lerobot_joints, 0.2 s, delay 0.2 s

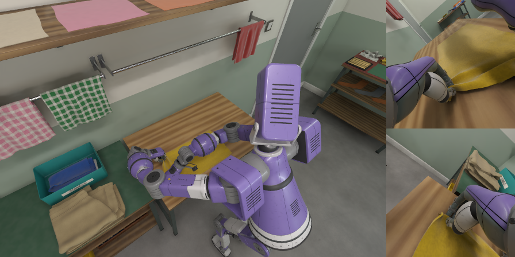R joints 85 -11 -91 72 64 -49 -7, 362 280 14, 0 -1 -100, 1 100 -1, 1, tips 16 44 120, 21 60 124, 4 58 124, -12 57 122. L joints 89 46 -84 52 133 -71 -101, 532 257 16, 0 -16 -99, 0 99 -16, 0, tips 17 -46 122, 19 -60 126, 4 -53 124, -13 -51 122. Torso joints 437. Base. Camera -79 496 1052, 52 -41 -75, -60 -80 2
{"right_j1.pos": 84.6, "right_j2.pos": -11.0, "right_j3.pos": -90.7, "right_j4.pos": 71.6, "right_j5.pos": 63.9, "right_j6.pos": -49.3, "right_j7.pos": -7.4, "right_grip.pos": 1, "right_thumb_x.pos": 15.6, "right_thumb_y.pos": 43.5, "right_thumb_z.pos": 120.2, "right_index_x.pos": 20.7, "right_index_y.pos": 60.2, "right_index_z.pos": 124.4, "right_middle_x.pos": 3.8, "right_middle_y.pos": 58.5, "right_middle_z.pos": 123.9, "right_ring_x.pos": -12.3, "right_ring_y.pos": 57.4, "right_ring_z.pos": 121.8, "left_j1.pos": 89.4, "left_j2.pos": 45.7, "left_j3.pos": -84.2, "left_j4.pos": 52.5, "left_j5.pos": 132.9, "left_j6.pos": -70.6, "left_j7.pos": -101.4, "left_grip.pos": 0, "left_thumb_x.pos": 16.6, "left_thumb_y.pos": -45.6, "left_thumb_z.pos": 122.0, "left_index_x.pos": 18.7, "left_index_y.pos": -59.7, "left_index_z.pos": 125.6, "left_middle_x.pos": 3.8, "left_middle_y.pos": -53.2, "left_middle_z.pos": 123.5, "left_ring_x.pos": -12.8, "left_ring_y.pos": -51.4, "left_ring_z.pos": 121.9, "t1.pos": 436.6, "forward.pos": 0.0, "left.pos": 0.0, "turn_left.pos": 0.0}

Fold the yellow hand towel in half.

{"right_j1.pos": 84.5, "right_j2.pos": -10.3, "right_j3.pos": -91.0, "right_j4.pos": 72.1, "right_j5.pos": 63.8, "right_j6.pos": -49.7, "right_j7.pos": -7.5, "right_grip.pos": 0, "right_thumb_x.pos": 19.4, "right_thumb_y.pos": 68.5, "right_thumb_z.pos": 107.6, "right_index_x.pos": 20.0, "right_index_y.pos": 38.2, "right_index_z.pos": 116.0, "right_middle_x.pos": 4.7, "right_middle_y.pos": 48.3, "right_middle_z.pos": 120.0, "right_ring_x.pos": -12.3, "right_ring_y.pos": 54.4, "right_ring_z.pos": 121.8, "left_j1.pos": 89.3, "left_j2.pos": 45.5, "left_j3.pos": -84.2, "left_j4.pos": 52.1, "left_j5.pos": 132.8, "left_j6.pos": -70.5, "left_j7.pos": -101.5, "left_grip.pos": 0, "left_thumb_x.pos": 20.2, "left_thumb_y.pos": -74.9, "left_thumb_z.pos": 104.8, "left_index_x.pos": 19.6, "left_index_y.pos": -35.8, "left_index_z.pos": 115.3, "left_middle_x.pos": 5.1, "left_middle_y.pos": -45.0, "left_middle_z.pos": 119.5, "left_ring_x.pos": -12.8, "left_ring_y.pos": -51.3, "left_ring_z.pos": 121.9, "t1.pos": 436.2, "forward.pos": 0.0, "left.pos": -0.1, "turn_left.pos": 0.0}
